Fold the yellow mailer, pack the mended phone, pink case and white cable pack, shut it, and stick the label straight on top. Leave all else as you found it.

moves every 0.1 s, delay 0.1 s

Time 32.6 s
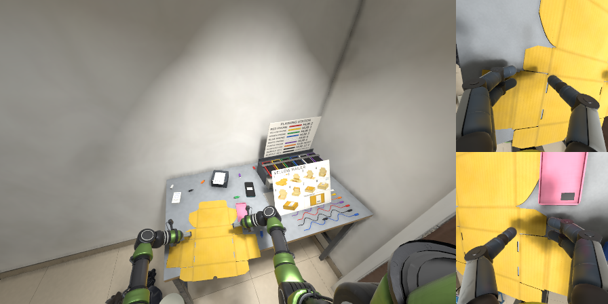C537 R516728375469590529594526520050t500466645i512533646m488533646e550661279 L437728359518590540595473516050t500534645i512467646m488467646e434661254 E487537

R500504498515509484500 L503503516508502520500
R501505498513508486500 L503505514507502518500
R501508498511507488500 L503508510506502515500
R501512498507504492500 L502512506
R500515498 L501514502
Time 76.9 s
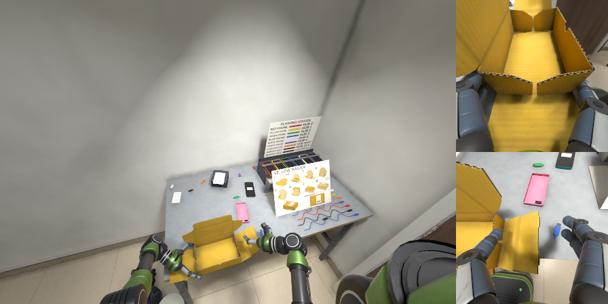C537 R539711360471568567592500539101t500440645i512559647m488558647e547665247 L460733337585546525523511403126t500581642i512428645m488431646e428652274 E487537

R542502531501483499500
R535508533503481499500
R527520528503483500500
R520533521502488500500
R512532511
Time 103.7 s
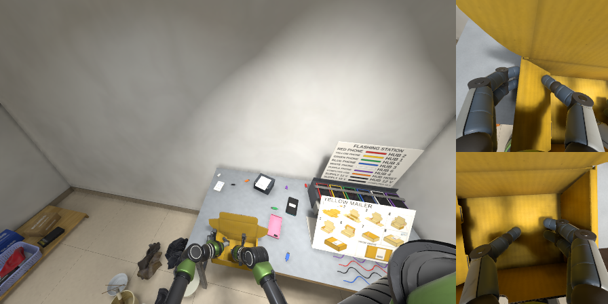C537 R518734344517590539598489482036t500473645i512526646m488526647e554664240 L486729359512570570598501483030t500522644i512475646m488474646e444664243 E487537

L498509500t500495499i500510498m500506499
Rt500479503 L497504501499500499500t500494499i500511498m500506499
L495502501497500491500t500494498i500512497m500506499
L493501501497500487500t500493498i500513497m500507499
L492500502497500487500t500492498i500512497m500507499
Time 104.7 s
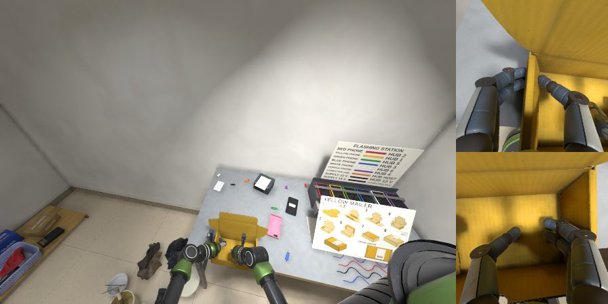C537 R518734344517590539598489483036t500473646i512526646m488526647e554664240 L483731359519570568598491483015t500516643i512484645m488483645e443664244 E487537

Lt500486494i500512496m500510497
Lt500485494i500513496
Lt500484493i500513495m500511496
Lt500483493i500514495m500512496
Lt500482492i500515494
L498499501501500501500m500513495
L498502501503500503500t500481492i500516494
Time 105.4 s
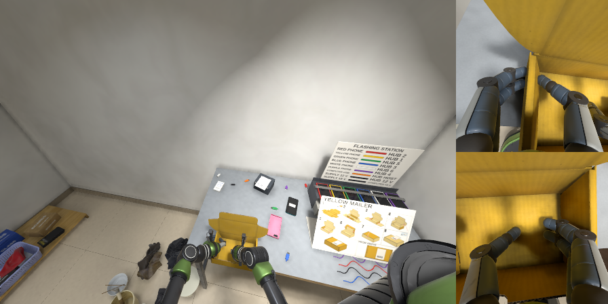C537 R518734344517590539598489483036t500473646i512526646m488526647e554664240 L483731359519570569598490483014t500516643i512485646m488484646e443664244 E487537

L497505501506500505500t500483493i500515494m500512496
L497507501508500507500t500484494i500514495m500511496
Rt500480502 L497509501509500507500t500485495i500513495m500510497
L497510501508500504500m500509497
L496510501508500502500t500486495
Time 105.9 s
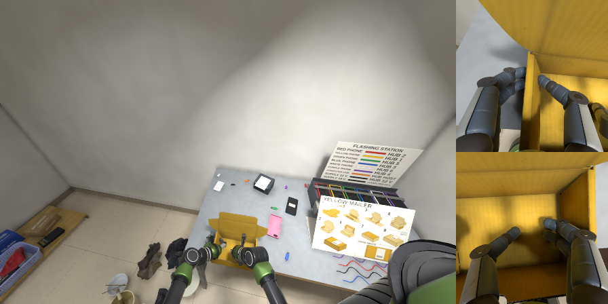C537 R518734345517590540598489482037t500472646i512526646m488526647e554664241 L483731359515564575598498482014t500516643i512485646m488484645e443664243 E487537

Rt500481502 L496510501507499500500i500513495m500510496
L496510501507499500500
Rt500482502 L496510501507500500500i500512495
L496510501506500500500
L496510501504500500500
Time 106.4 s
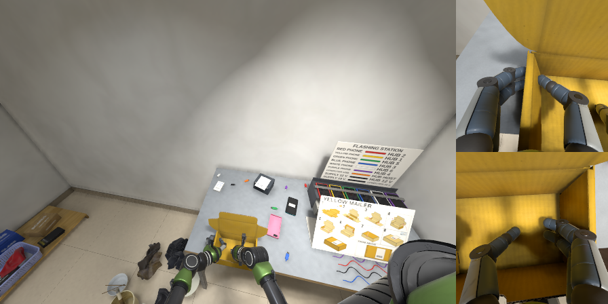C537 R518734345517590540598489482037t500472646i512526646m488526647e554664241 L483731359515555582598499482014t500516643i512484646m488485645e443664241 E487537

hold
Rt500483502
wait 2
L496510501502499500500
Rt500483502 L496510501505499500500
hold
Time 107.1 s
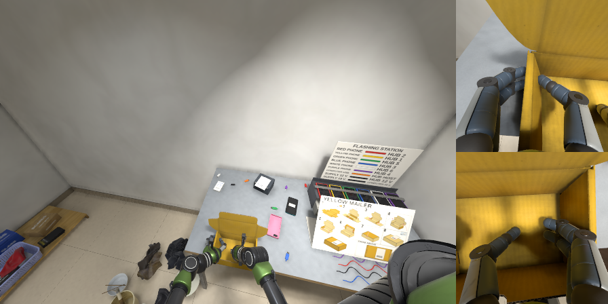C537 R518734345517590540598489482037t500472646i512526646m488526647e554664241 L483731359516551584598499482014t500517643i512485646m488485645e442664241 E487537

hold
Rt500484502 L496511501
hold
hold
hold
L497509502496500501500t500479490i500518492m500515494
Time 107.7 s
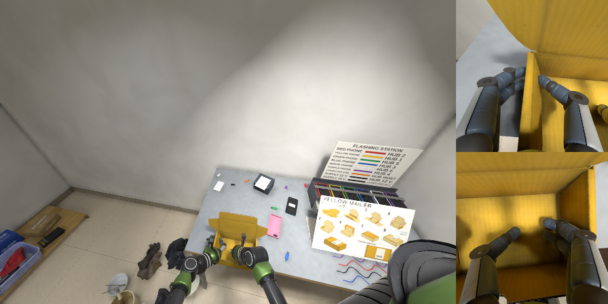C537 R518734345517590540598489482037t500472646i512526646m488526647e554664241 L483731360516550585598500482015t500517644i512485646m488485645e442665241 E487537

Rt500485502 L497507502489500502500t500476489i500520491m500517494
L497505503484500503500t500476488m500517493
L497504503482499505500t500482492i500516494m500513495
L499504502486499507500t500494498i500505499m500505499
L502504501492499509500t500501500i500499501m500499500
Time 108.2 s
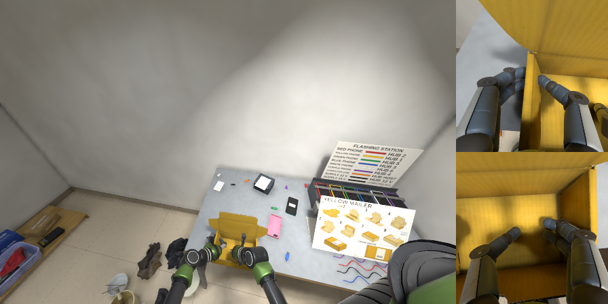C537 R518734344517590540598489482036t500473645i512526646m488526647e554664240 L483731359514565575598500482014t500516643i512485646m488485645e443664242 E487537

L505504500496500509500t500502500i500497500m500498499
L507504500497500509500t500503500i500497500m500497499
L506502500498500507500t500503500i500498499
L503501500499500503500t500500501i500505499m500501501
Rt500483503 L499500500499500496500t500488497i500515496m500511498
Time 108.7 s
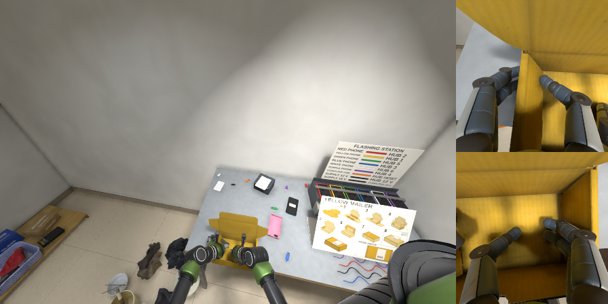C537 R518734344517590539598489482035t500474645i512526646m488526647e554664240 L485732358505570571598510483025t500521643i512478647m488479645e445664243 E487537

L495499501498500489500t500478492i500524492m500520494
L493499502497500486500t500476488i500526489m500522491
L493498502497500487500t500479490i500525490m500522491
L495497501498500490500
Rt500482503 L497495501499500492500i500520492
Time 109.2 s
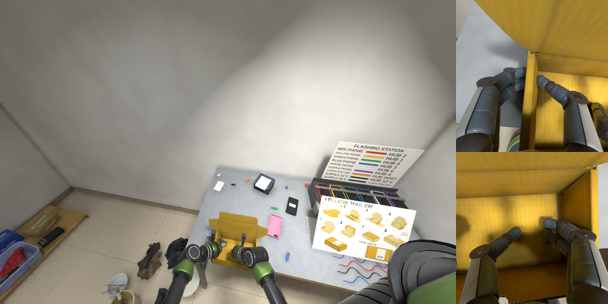C537 R518734344517590539598489483035t500474645i512526646m488526647e554664240 L483732359515571569598496483009t500513642i512486645m488486645e444664243 E487537

L499494500t500482491i500519492m500518492
Lt500484492m500519492
L501495500
Li500519492
hold
Rt500481503
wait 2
Rt500481504 L501498500504500502500t500486493i500516492m500517492
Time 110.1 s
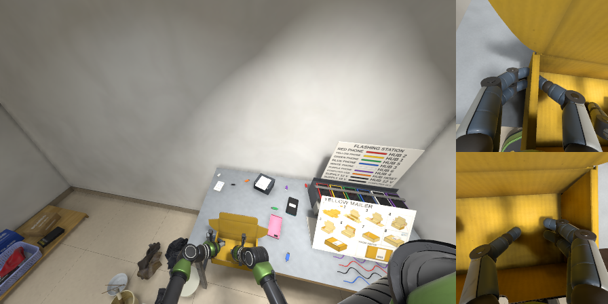C537 R518734344517590539598489483035t500474645i512526646m488526647e554664239 L483731359519571568598490483004t500510642i512489646m488488645e443664244 E487537

L500501500506500504500t500488495i500514493m500516493
L500504500508500506500t500489496i500513494m500514494
Rt500480503 L500507500509500506500t500490496i500512494
L500507500509500504500t500490496i500512495m500512495
L500507500508500502500t500491496i500511495m500511496
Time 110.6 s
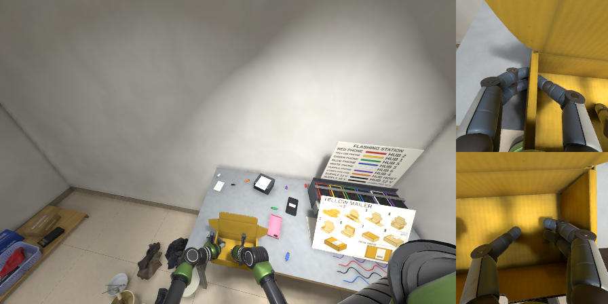C537 R518734344517590539598489483036t500473646i512526646m488526647e554664240 L482732359514565575598498483004t500510642i512489646m488489644e443664243 E487537

L500506500507500500500m500510496
Rt500481502 L500506500507500499500t500492497
L500506499507500499500
L499506499507500499500m500509497
L500506500505500499500i500511495
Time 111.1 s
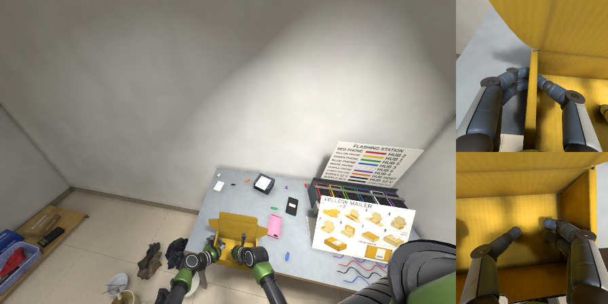C537 R518734344517590540598489482036t500473646i512526646m488526647e554664240 L482732359514556582599500483004t500510642i512489646m488489644e443664241 E487537

hold
hold
hold
hold
Rt500481501 L500505500498501500500t500485493i500516493m500514495
R500508499 L500504501493501501500t500484492i500517492m500515494
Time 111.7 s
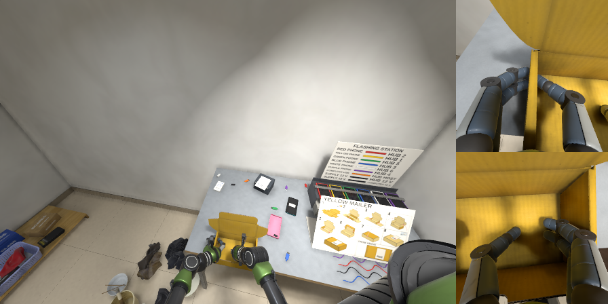C537 R518734345517590540598489482036t500473646i512526646m488526647e554664241 L482732360514555582599500483004t500510642i512489646m488489644e443664241 E487537

R501492499 L500502501490501502500t500483491i500518491m500516493
R501472499t500482502 L500502501488500502500m500517493
R501453500t500488501 L500502501491500502500i500518492
R503442500t500510499 Lm500516493
R510445496500497500500t500516499
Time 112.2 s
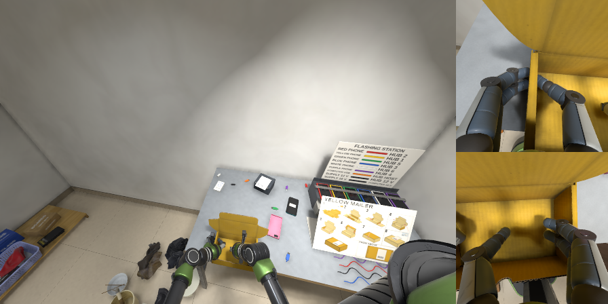C537 R519724343518591538598487483054t500455647i512526646m488526647e555663238 L483732358513566574598500482003t500510642i512490645m488490644e444664241 E487537

R519452494500494501500t500516498
R531464491500489503500t500509499
R540475489500485505500
R547483487500482506500 L498502503
R549486486501481507500 L497502507499499500500
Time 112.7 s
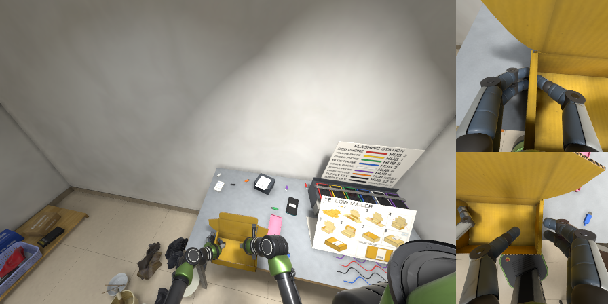C537 R530707340509591540600491496036t500472646i512526646m488526647e553662232 L483732359513567574598500482003t500510642i512490645m488490645e444664242 E487537

R550487486501480507500 L494502515
R548488487501481506500 L491502522
R534491491501487504500 L488502528500498500500
R518496495500493502500 L486502531
L485502532500498500500
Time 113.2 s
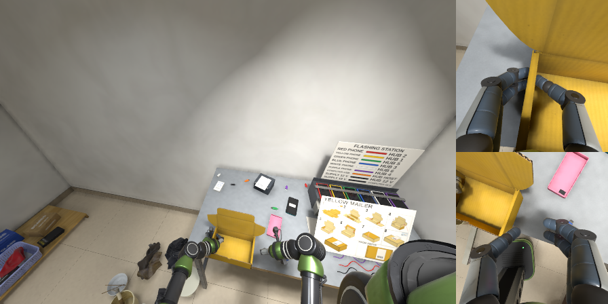C537 R548702335491590542598500522036t500473646i512526646m488526647e542662234 L479732366512567574599500484003t500510642i512490645m488489645e444663247 E487537

L484502532500498500500
L485502531t500483492i500516493m500517492
L487502528499498500500
L489502522
L492502516499498500500
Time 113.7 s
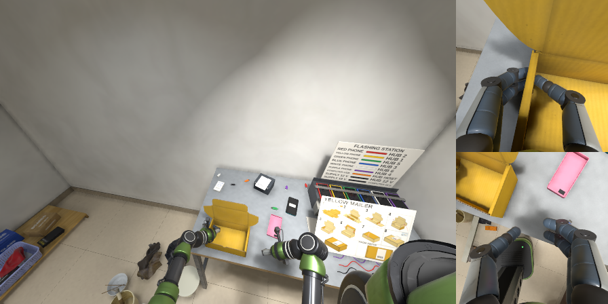C537 R549702335490591541597500523036t500473646i512526646m488526647e542663235 L474732380511567574599500486003t500510642i512490645m488489645e444659263 E487537

L495502509
hold
hold
hold
hold
Lm500518491
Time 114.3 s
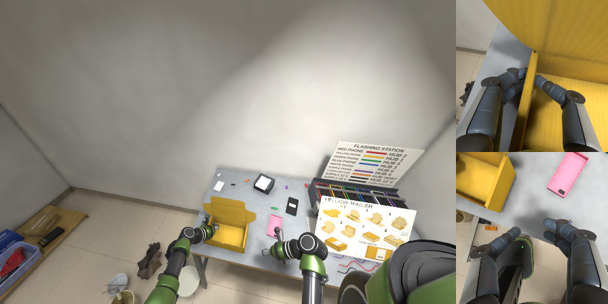C537 R549702335490591541597500523036t500473646i512526646m488526647e542663235 L473732382510567574599500487003t500510642i512490645m488489645e444658265 E487537

R499500500
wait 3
Rt500492500i500508501m500508500 L498502499500506501500t500481490i500518491m500520489
R499496501t500483500i500517501m500517500 L497503499500511501500t500485493i500514494m500516492
R497481509501502501500t500476500i500524501m500524500 L497503499500511500500t500495498i500505498m500506498
R495464519503503501500t500473500i500527500m500527500 Lt500501500i500499500m500499500
R494451526504504502500t500475500i500528499m500528499 Lt500502500i500498500m500497500
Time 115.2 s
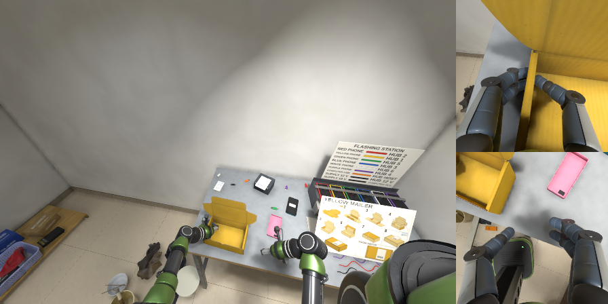C537 R548700335490590542598500522064t500458646i512540647m488540648e542663236 L472732382516566573598500478003t500510642i512490646m488489645e443657268 E487537

R493447529504503502500t500475499i500524499m500525499 L498500498t500502500i500496500m500496500
R493445529504503502500t500475494i500527493m500527493 L497489495497500501500t500503500i500495500m500495500
R493445528504504502500t500480493 L496476489494500502500t500513502i500487501m500489501
R493445527505504502500 L496466483490500503500t500514502m500489501
R493448525505504502500 L495461478486500504500t500510502m500491501
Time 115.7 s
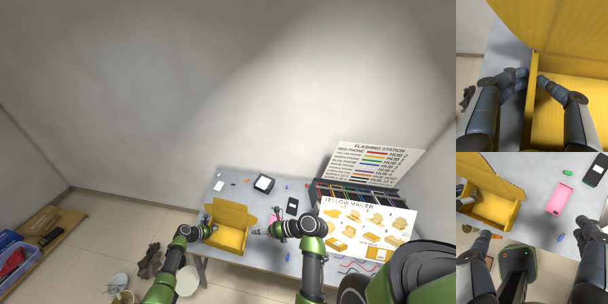C537 R546678347490588547599502517126t500420642i512579643m488579643e547665247 L472730379518569570597500476016t500517643i512484646m488483645e442658265 E487537

R495463518m500502499 L494460475483500504500i500495500
L490462473482500504500t500504501i500494500m500494501
L477468471487499503500t500512501i500487500m500487501
L464475469t500520501i500480500m500480500
L454480468497500501500t500526500i500475500m500474500
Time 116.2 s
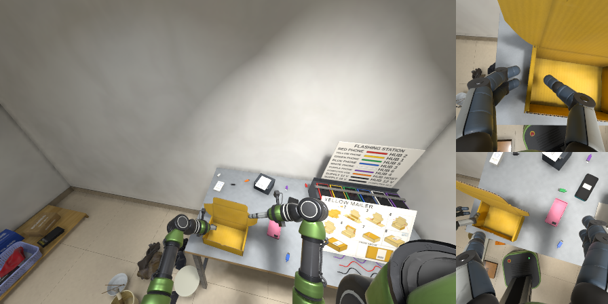C537 R544664355491586551599503513126t500415639i512583641m488584641e550665258 L468714369514583554597500476041t500530645i512471647m488471647e442660257 E487537

L450483467499500501500t500525500i500475500m500475500
L452487461498496500500
L454491454498492500500m500491499
L457493448497488500500
R500499499 L457493446497487500500
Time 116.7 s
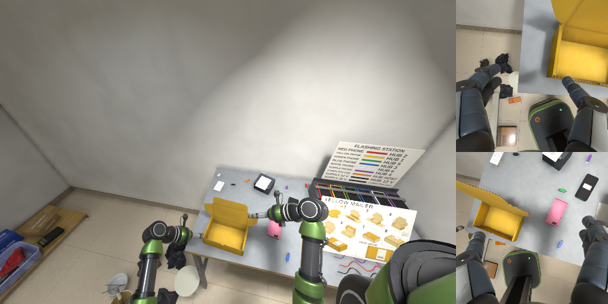C537 R544664355490586551599503513126t500415639i512583641m488584641e550665258 L449707354511585551598500480102t500560646i512441647m488441647e439664244 E487537

L457493445496487500500
R500499499 L457494446496487500500
L457494446496487501500
L457495446496487501500
L457494446496487501500
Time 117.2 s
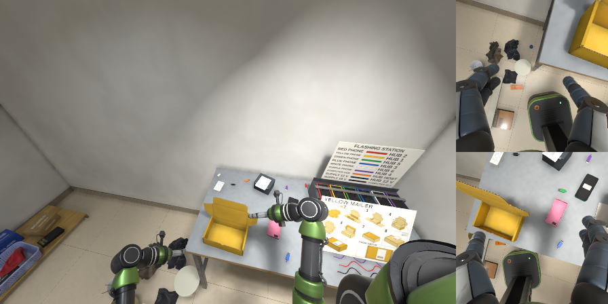C537 R544664355490586551599503513126t500415639i512583641m488584641e550665259 L430705331502588548600499499104t500561646i512440647m488440646e443665225 E487537

L457494446497487500500
L457494446497486501500
L459494449497487501500
L472496464497491501500
L485498481
